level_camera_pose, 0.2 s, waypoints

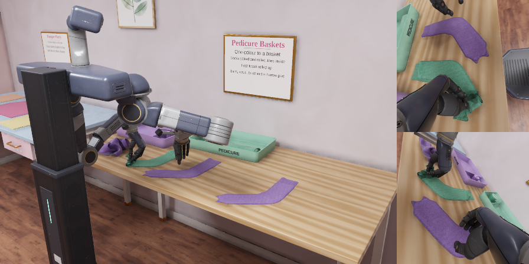R -107 664 1553, 0 100 1, -13 -1 99, 35, tips 15 22 124, 21 72 125, 4 71 125, -12 71 121, -28 74 109. L -354 711 1703, -44 90 -2, -90 -44 3, 0, tips 15 -39 125, 21 -52 126, 4 -51 126, -13 -47 122, -28 -49 109. Base. Camera 751, -1 32 95, 100 2 0
R473666638500600501487499599035t500500500i500500500m500500500r500500500l500500500 L411678676456590498410456503000t500500500i500500500m500500500r500500500l500500500 B500500500

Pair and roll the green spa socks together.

R473666638500600500487499599035i501501500m500501500 L412678676456590498410456503000t503472488i499516494m500508496l500499500
